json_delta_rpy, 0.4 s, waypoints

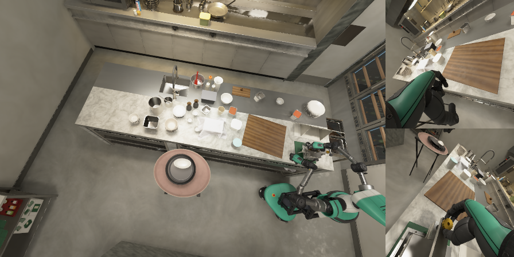R 566 33 231, 0 -1 -100, 42 91 -1, 20, tips 14 29 124, 25 64 125, 6 64 125, -10 41 56, -22 41 52. L 465 357 331, 0 1 -100, -92 -39 0, 26, tips 16 -18 106, 17 -76 107, 6 -43 74, -10 -40 66, -21 -39 59. Base. Camera 292 1489 1925, 36 -9 -93, -13 -99 5

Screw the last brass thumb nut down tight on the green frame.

{"right": {"position": {"x": 0.7, "y": 0.6, "z": 0.1}, "rotation": {"roll": 0.0, "pitch": 0.1, "yaw": -19.5}, "grip": 0.06, "thumb": {"thumb_x": 6.0, "thumb_y": 35.0, "thumb_z": -16.0}, "index": {"index_x": -3.0, "index_y": -15.8, "index_z": -5.6}, "middle": {"middle_x": -0.6, "middle_y": -16.0, "middle_z": -7.1}, "ring": {"ring_x": -1.0, "ring_y": 2.0, "ring_z": -1.0}, "little": {"little_x": 0.0, "little_y": 1.0, "little_z": -1.0}}, "left": {"position": {"x": 0.3, "y": 0.7, "z": -0.4}, "grip": 0.28, "thumb": {"thumb_x": 0.2, "thumb_y": -0.1, "thumb_z": 0.9}, "index": {"index_x": -0.2, "index_y": 0.2, "index_z": 1.2}, "middle": {"middle_x": 0.0, "middle_y": 0.0, "middle_z": 0.1}, "ring": {"ring_x": 0.0, "ring_y": 0.1, "ring_z": -0.6}, "little": {"little_x": 0.6, "little_y": -0.2, "little_z": -0.7}}, "base": {"forward": 0.0, "left": 0.2, "turn_left": 0.0}}
